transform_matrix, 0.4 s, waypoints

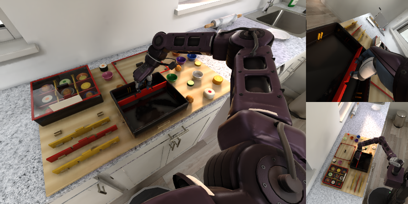R 485 -221 991, 0 1 -100, 1 100 1, 15, tips 12 20 105, 13 57 105, 5 37 53, -9 36 48, -17 34 44. Base. Camera 115 -42 1419, 53 -32 -79, -52 -85 0
matrix: -1.000 0.007 0.003 0.485 0.007 1.000 0.013 -0.221 -0.003 0.013 -1.000 0.991; gripper: 0.015; thumb: 0.012 0.020 0.105; index: 0.013 0.057 0.105; middle: 0.005 0.037 0.053; ring: -0.009 0.036 0.048; little: -0.017 0.034 0.044
base: 0.000 0.000 0.000

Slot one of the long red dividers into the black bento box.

matrix: -1.000 0.006 -0.001 0.485 0.006 1.000 0.008 -0.220 0.001 0.007 -1.000 0.974; gripper: 0.000; thumb: 0.014 0.031 0.101; index: 0.014 0.047 0.102; ring: -0.009 0.036 0.047
